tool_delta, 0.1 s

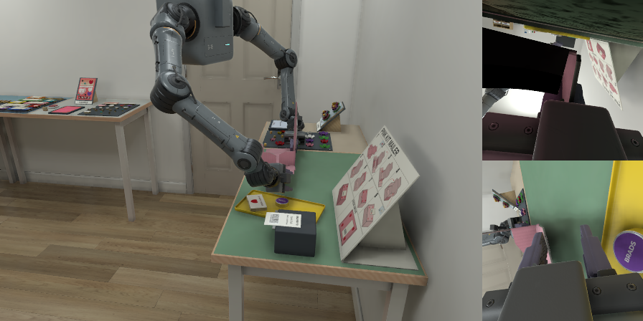R 160 534 1135, 52 45 73, -5 87 -50, 46. L 232 548 1505, -17 22 -96, 98 -1 -18, 7. Base. Camera 605, 0 37 93, 100 1 0

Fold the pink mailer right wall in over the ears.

R497495509 L494500496500491501493 B500500500
